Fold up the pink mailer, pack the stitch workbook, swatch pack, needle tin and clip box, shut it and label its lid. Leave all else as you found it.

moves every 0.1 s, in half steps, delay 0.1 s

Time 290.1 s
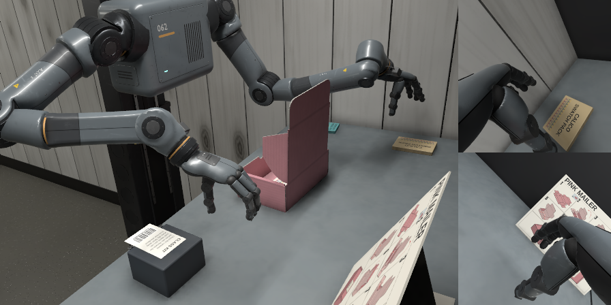C526 R489623429513599496594486469078t517499624i528594625m506594625r483594621e371575454 L625624559518598501416516448096t516513622i529394624m506393624r482393621e519610586

L526538498494466505500
L526538498494466505500
L526538498493466507500
L524540500494466508500
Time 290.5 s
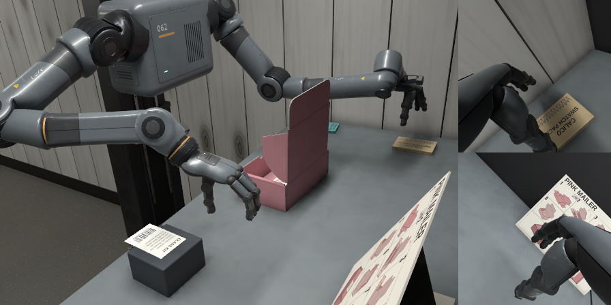C526 R489623429513599496594486469078t517499624i528594625m506594625r483594621e371575454 L632634559512599499434508425096t516513622i529394623m506393624r482393621e528603576

L522542501495472507500
L516548502496478502500
L509554501497486500500
L504554501499494502500
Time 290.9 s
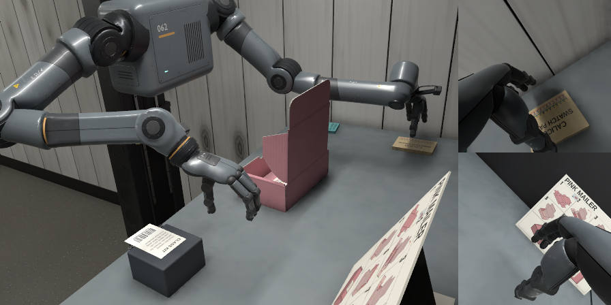C526 R489623429513599496594486469078t517499624i528594625m506594625r483594621e371575454 L635645559509600498448503415096t516513622i529394623m506393624r482393621e534596571

L502542501500498500500
L499528502
hold
L498502499
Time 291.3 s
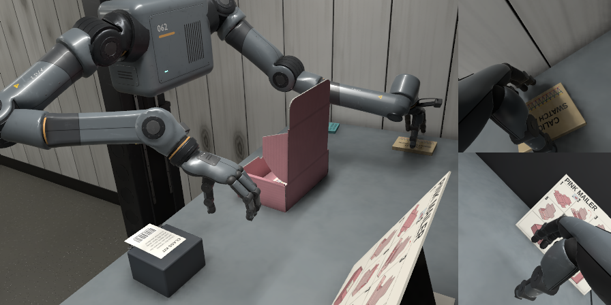C526 R489623429513599496594486469078t517499624i528594625m506594625r483594621e371575454 L636652559509600499449503414096t516513622i529394623m506393624r482393621e535595570

hold
hold
hold
hold
L500500500
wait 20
L500502500500502500500
L501506498500504500500
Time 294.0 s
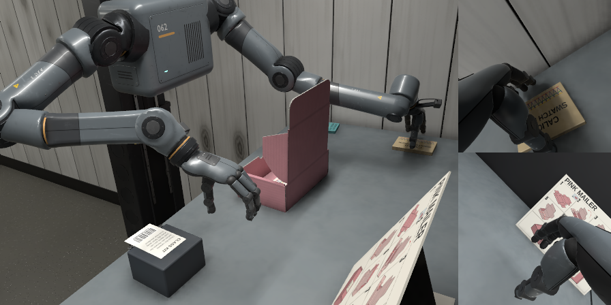C526 R489623429513599496594486469078t517499624i528594625m506594625r483594621e371575454 L636651559509600498449503414096t516513622i529394623m506393624r482393621e534595570

L500510497500506500500
L500510497500506500500
L500510500500504500500
L500510500
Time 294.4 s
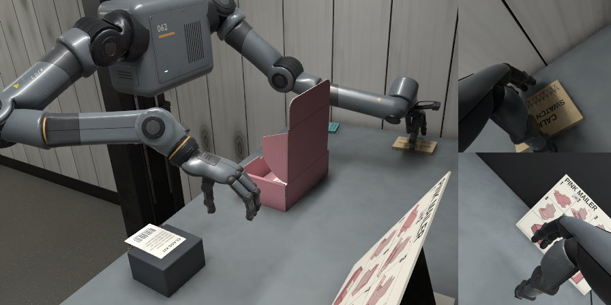C526 R489623429513599496594486469078t517499624i528594625m506594625r483594621e371575454 L636653558509600498445503416096t516513622i529394623m506393624r482393621e534596571

L499510502
L500510500
L500510500
L500508500
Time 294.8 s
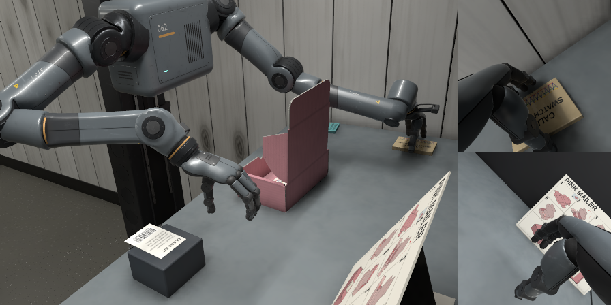C526 R489623429513599496594486469078t517499624i528594625m506594625r483594621e371575454 L636656558509600498445503417096t516513622i529394623m506393624r482393621e534595570

L500510500
L500510500
L500510500
L499512502
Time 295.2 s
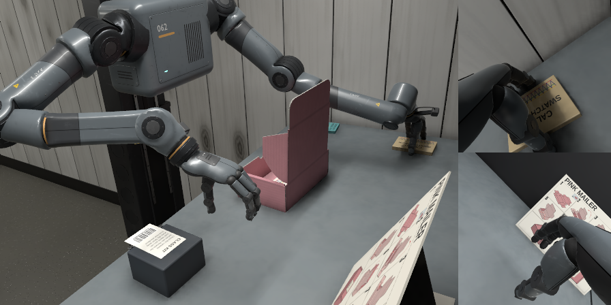C526 R489623429513599496594486469078t517499624i528594625m506594625r483594621e371575454 L636657558509600498445504417096t516513622i529394623m506393624r482393621e535595570

L500500500t501500500
hold
hold
L499500502
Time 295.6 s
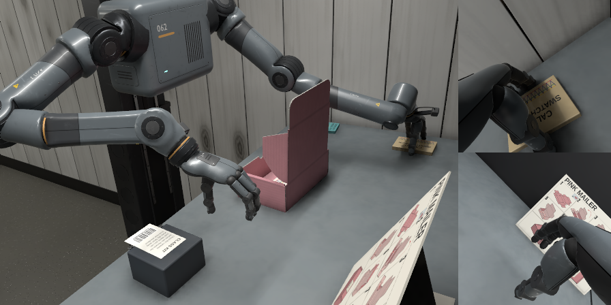C526 R489623429513599496594486469078t517499624i528594625m506594625r483594621e371575454 L636657558509600498445504417096t517513621i529394623m506393624r482393621e535595570

hold
hold
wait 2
L500498500
Lt500497501i500502501m500503501r500503500
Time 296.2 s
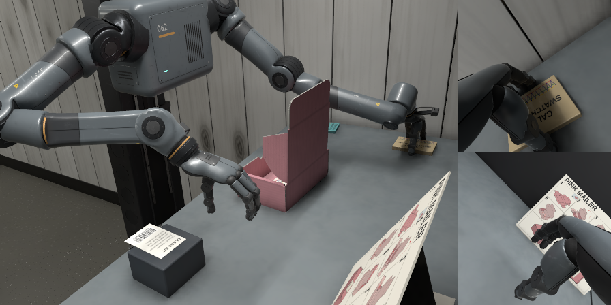C526 R489623429513599496594486469078t517499624i528594625m506594625r483594621e371575454 L636657558509600498445503417096t517513621i529394623m506393624r482393621e534595570

L500498500
Lt499496502i500502501m500503500
Li500503501m500503500r500503500
Lt500495501i500504501m500501500r500502500
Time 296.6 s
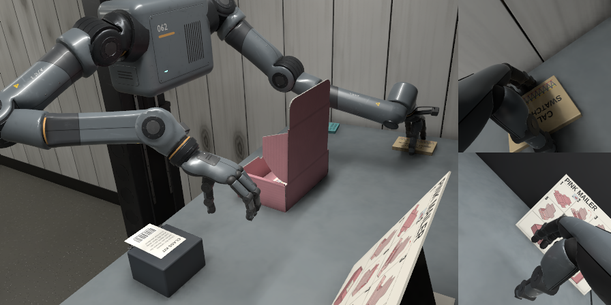C526 R489623429513599496594486469078t517499624i528594625m506594625r483594621e371575454 L636657558509600498445503417096t517510623i529396624m506396625r482396621e534595570

Lt500496501i500504501m500504500r500504500
Li500499500m500501500
Lt500492502i501500500m500502500
Lt500485503i500504501m500503500
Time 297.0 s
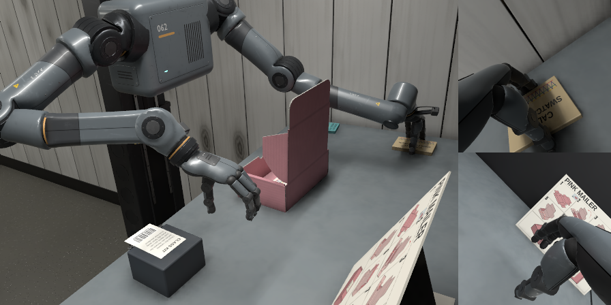C526 R489623429513599496594486469078t517499624i528594625m506594625r483594621e371575454 L636657558509600498445503417090t517507624i528402626m506399625r483400621e534595570

Lt500482503i500507501m500505500
Lr500503500
Li500509502
Lt501486501i499509501m500503500r500504500
